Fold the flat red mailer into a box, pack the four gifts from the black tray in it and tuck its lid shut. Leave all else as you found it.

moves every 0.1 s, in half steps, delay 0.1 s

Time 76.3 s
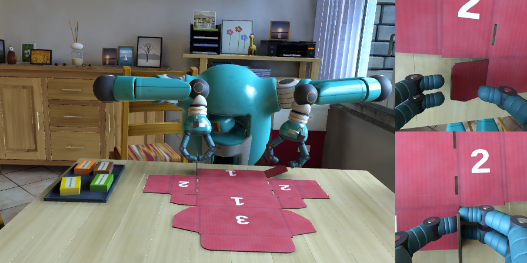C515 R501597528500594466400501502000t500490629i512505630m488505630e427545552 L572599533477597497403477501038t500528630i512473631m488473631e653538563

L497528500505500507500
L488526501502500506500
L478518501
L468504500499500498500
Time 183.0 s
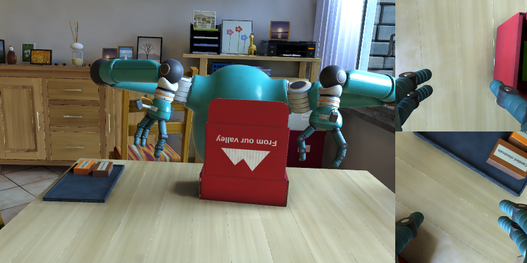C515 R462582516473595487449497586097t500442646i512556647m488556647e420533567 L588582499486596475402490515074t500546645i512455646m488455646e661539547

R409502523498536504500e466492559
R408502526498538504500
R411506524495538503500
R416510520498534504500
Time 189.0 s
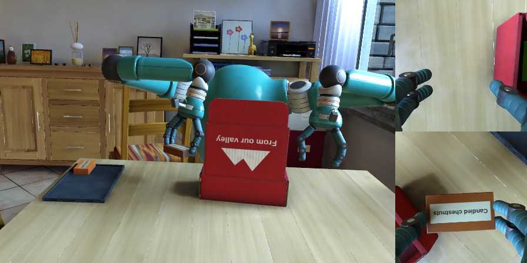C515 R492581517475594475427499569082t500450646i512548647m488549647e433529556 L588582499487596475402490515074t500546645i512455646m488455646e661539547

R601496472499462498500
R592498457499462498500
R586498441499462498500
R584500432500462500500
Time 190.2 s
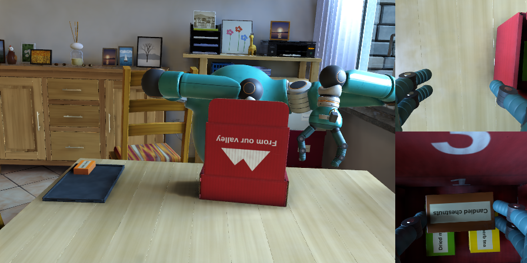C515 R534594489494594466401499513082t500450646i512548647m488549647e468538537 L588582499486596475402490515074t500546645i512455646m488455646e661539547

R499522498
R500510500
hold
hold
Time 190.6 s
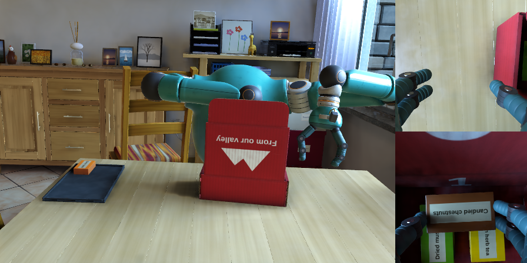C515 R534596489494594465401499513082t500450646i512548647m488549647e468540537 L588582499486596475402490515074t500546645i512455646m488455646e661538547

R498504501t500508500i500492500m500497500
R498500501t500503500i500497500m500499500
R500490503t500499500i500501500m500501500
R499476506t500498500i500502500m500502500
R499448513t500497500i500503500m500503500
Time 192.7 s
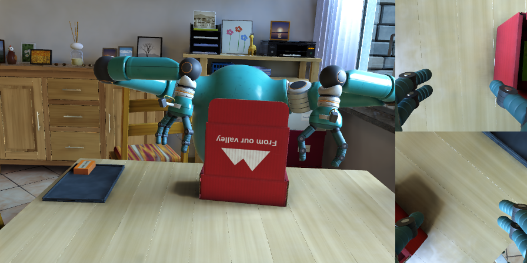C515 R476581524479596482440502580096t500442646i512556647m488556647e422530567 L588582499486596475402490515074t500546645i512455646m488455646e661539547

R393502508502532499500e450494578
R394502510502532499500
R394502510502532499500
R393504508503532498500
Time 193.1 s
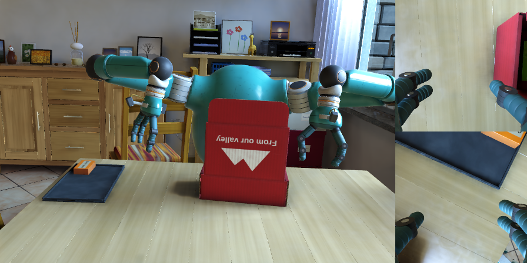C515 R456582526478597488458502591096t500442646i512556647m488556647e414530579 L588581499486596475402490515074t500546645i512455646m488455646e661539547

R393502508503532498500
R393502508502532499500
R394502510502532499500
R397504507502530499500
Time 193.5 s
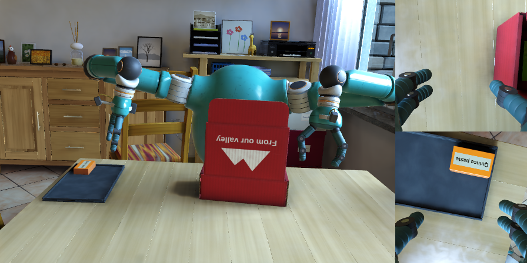C515 R429582528478598496484500599096t500442646i512556647m488556647e407531596 L588582499486596475402490515074t500546645i512455646m488455646e661539547

R403510508502528499500
R426518506502522499500
R452522505500516500500
R477516502501508502500
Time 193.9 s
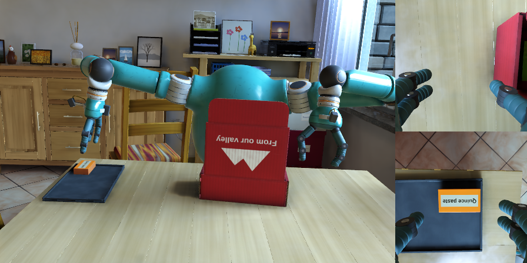C515 R414585529479598501500499600096t500442646i512556647m488556647e406532600 L588582499486596475402490515074t500546645i512455646m488455646e661539547

hold
hold
hold
hold
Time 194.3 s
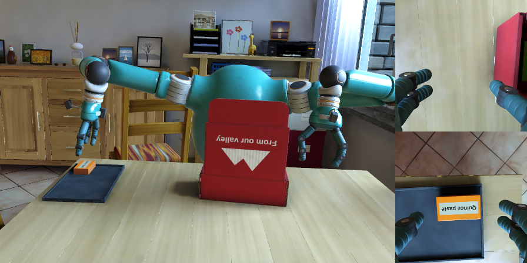C515 R412586530479598502502499600096t500442646i512556647m488556647e406532601 L588582499486596475402490515074t500546645i512455646m488455646e661539547

R499522498499500491500t500501500i500499500
R499542498499500481500
R497552500499500481500
R498548501499500488500
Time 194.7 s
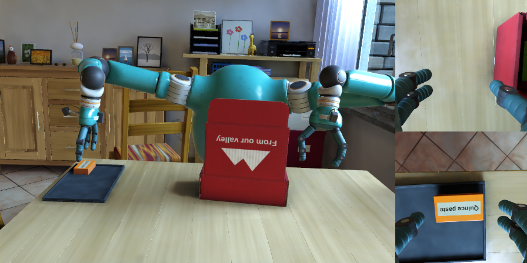C515 R412592529487599501502499600095t500443646i512556647m488556647e405533601 L588582499486596475402490515074t500546645i512455646m488455646e661539547

R500542500501500494500
R500530500
R500518500
hold
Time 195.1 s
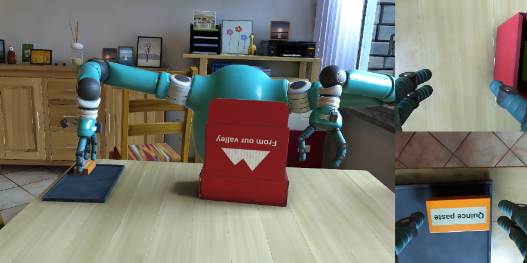C515 R412600529491600501502499600095t500443646i512555647m488556647e405535601 L588582499486596475402490515074t500546645i512455646m488455646e661539547

hold
hold
Rt500505500i500495500m500495500
R500502500
Ri500495500m500495500
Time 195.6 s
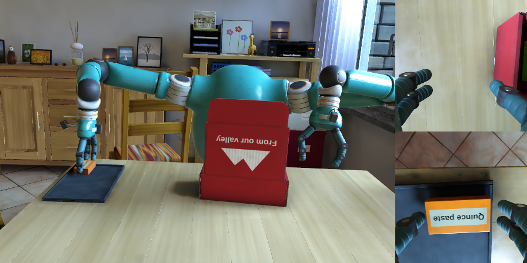C515 R412600529491600501502499600090t500446646i512553647m488554647e405535602 L588582499486596475402490515074t500546645i512455646m488455646e661539547

R500504500t500502500i500495500m500495500
Ri500495500m500495500
Rt500502500i500495500m500495500
Rt500503500i500495500m500495500
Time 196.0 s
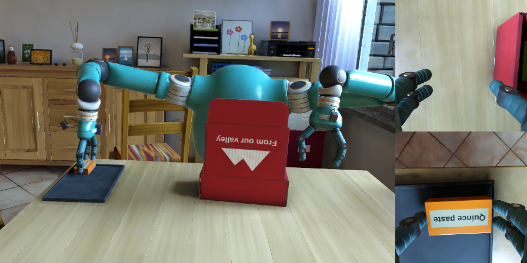C515 R412601529491600501502499600081t500449646i512546647m488546647e405535601 L588582499486596475402490515074t500546645i512455646m488455646e661539547

Rt500504500i500495500m500495500
Rt500499500i500501500m500499500
Rt500504500i500498500m500498500
Rt500509500i500495500m500495500
Rt500512500i500492500m500493500
Ri500492500m500492500
Rt500511500i500490500m500490500
Ri500490499
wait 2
R500480500
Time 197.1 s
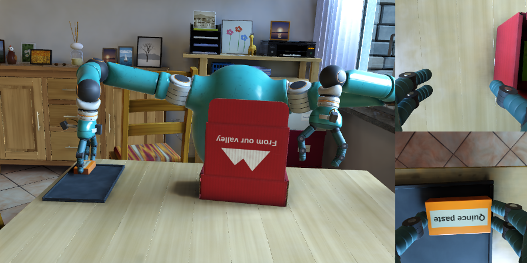C515 R412601529491600501502499600076t500451646i512544647m488544647e405535602 L588582499486596475402490515074t500546645i512455646m488455646e661539547

R502458499
R503432498500498500500
R510420497500496500500
R535430494500488500500e506484491
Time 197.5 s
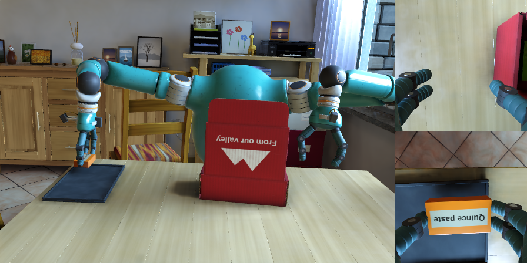C515 R412593529491600501501499600076t500451646i512544647m488544647e405533602 L588582499486596475402490515074t500546645i512455646m488455646e661539547

R565452491500478500500e508486480
R588476486500470500500
R600492485500466500500
R607496485500464500500
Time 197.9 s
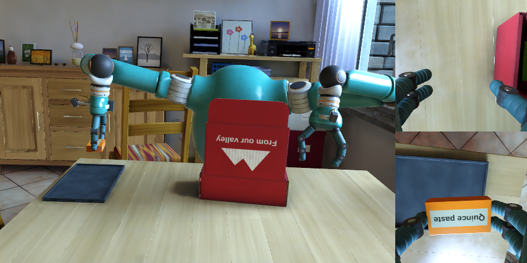C515 R425582527491600499487499599076t500451646i512544647m488544647e407531598 L588582499486596475402490515074t500546645i512455646m488455646e661539547

R610496485500464500500
R612496484500464497500
R609496484500464497500e528498433
R609498484500464500500e534492431
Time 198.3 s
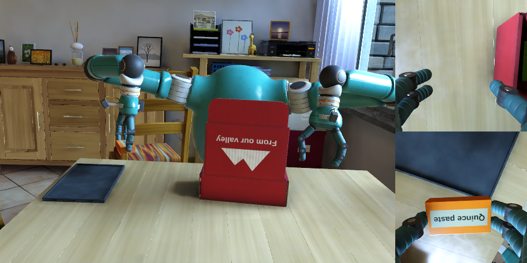C515 R448581524491600497461499592076t500451646i512544647m488544647e410532586 L588582499486596475402490515074t500546645i512455646m488455646e661539547

R609498484500464500500
R607496485500464500500
R607496485500464497500
R608496482500464497500
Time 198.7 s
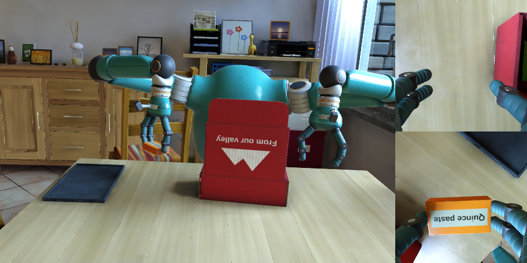C515 R475581520492600495435499576076t500451646i512544647m488544647e422531566 L588582499487596475402490515074t500546645i512455646m488455646e661539547

R608496482500464500500
R608496482500464500500e570494436
R609498481499464498500e577492440
R606498473499464498500
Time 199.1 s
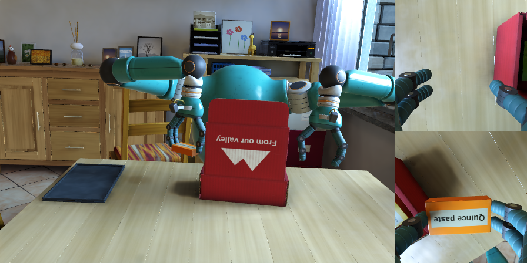C515 R498580516494600493417499555076t500451646i512544647m488544647e438530552 L588582499487596475402490515074t500546645i512455646m488455646e661539547

R600500465500464500500
R599498456499464498500
R596500451499464498500
R590506453499468498500
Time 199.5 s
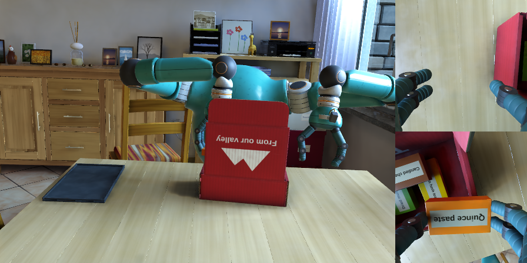C515 R521580508496600492405499531076t500451646i512544647m488544647e457531541 L588582499487596475402490515074t500546645i512455646m488455646e661539547

R577518460499472498500
R550538474499482498500
R525556487499490498500
R507560495
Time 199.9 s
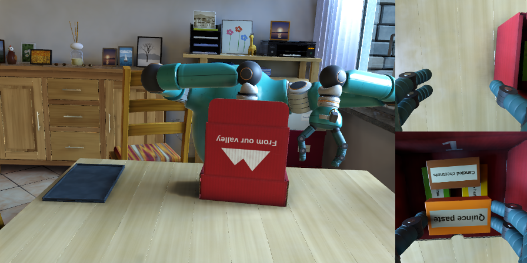C515 R535586501498600491401499514076t500450646i512544647m488544647e469536537 L588582499486596475402490515074t500546645i512455646m488455646e661539547

R502552499
R501536502500500500500
R500522500
R498510501
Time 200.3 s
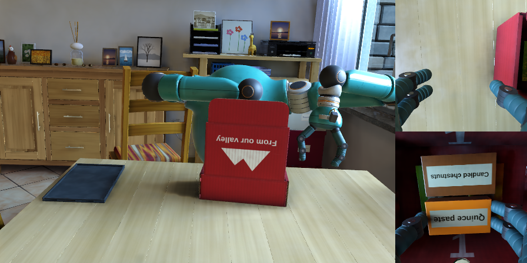C515 R535595501498600491401499513076t500451646i512544647m488544647e469540537 L588582499486596475402490515074t500546645i512455646m488455646e661539547

hold
R500500500
hold
Rt500509500i500494500m500494500 L499500498501502502500
Rt500503500i500498500m500498500 L497498490504504502500
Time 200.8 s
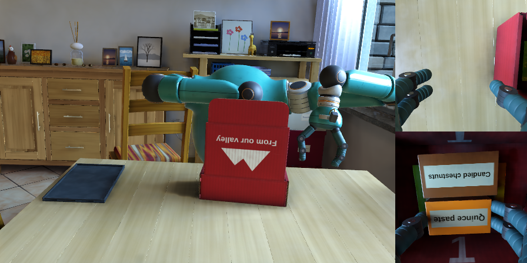C515 R535596501498600491401499513076t500450646i512544646m488544647e469541537 L588582499486596476402490515074t500546645i512455646m488455646e661539547

R500496500t500499500i500501500m500501500 L498498480505504504500
R500488500t500498500i500502500m500502500 L495498469507506507500
R500474500t500497500i500503500m500503500 L493498463509508509500
R500448500t500496500i500504500m500504500e502466503 L493496459510508510500
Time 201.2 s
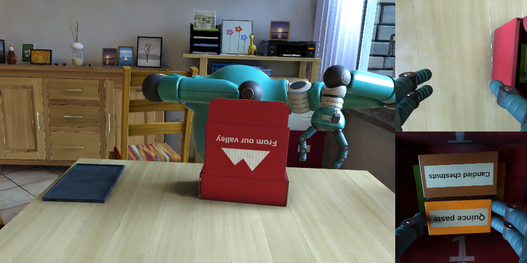C515 R535595501498600491401499513080t500448646i512546647m488545647e469541537 L587581495483596480403486517074t500546645i512455646m488455646e660540545

R497426500497496502500t500495500i500508500m500508500 L493496459510508510500
R497414502494486509500t500498500 L493496459509510509500
R493416505490476517500i500504500 L493496459509510509500
R490420507484466526500 L493496459510508510500
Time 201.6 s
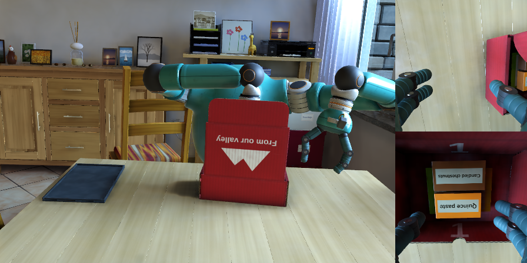C515 R535579501495599488400495506091t500444646i512553647m488553647e471529539 L585580485474596490406476524074t500546645i512455646m488455646e654543539

R485426510480458531500e517430520 L493496459510508510500
R485428510480454534500e511420529 L491496460507508507500
R483426510480452534500 L489496461508506504500
R483428507479452532500 L487496460510502503500
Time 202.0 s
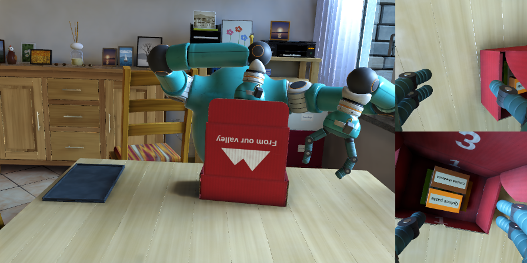C515 R531562503479593469407472478091t500445646i512553647m488554647e473514544 L583579477467594498409469527074t500546645i512455646m488455646e647546532

R485430506479454532500 L484498460510500500500
R483426500479454532500 L482496461509500499500
R483424493479452532500 L483496463508500497500
R484424484480452534500 L485498469506500498500
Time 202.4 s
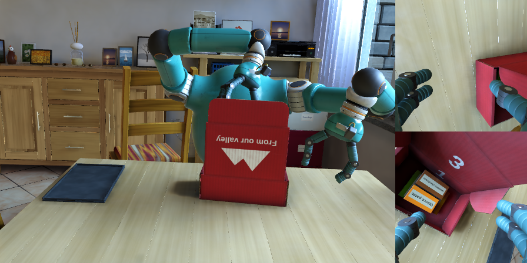C515 R528546503473580446429446455092t500445646i512553647m488554647e470505549 L580578468466594506409466525074t500546645i512455646m488455646e635546525

R485424479480454534500 L488498477504500499500
R482426471479456532500 L493500487
R480432462480456531500
R477446443481458528500 L500500500
